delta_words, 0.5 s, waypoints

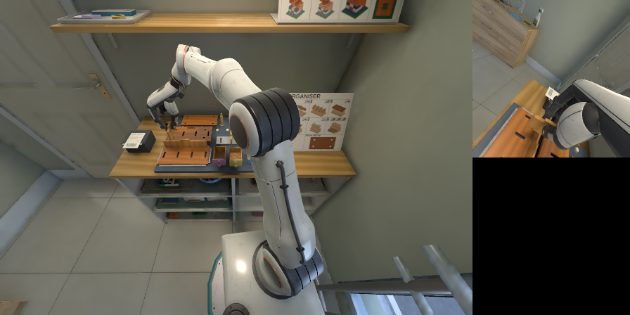R -299 451 561, -4 100 0, -100 -4 -1, 2, tips 21 53 176, 34 76 178, 9 77 178, -14 60 79, -31 59 72. Base. Camera 655, 0 77 64, 100 0 0

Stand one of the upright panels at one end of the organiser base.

R left 68 down 47 near 29 tipleft 1 close 2t503529489i496486494m499487493r500500500l501500500 B501500500
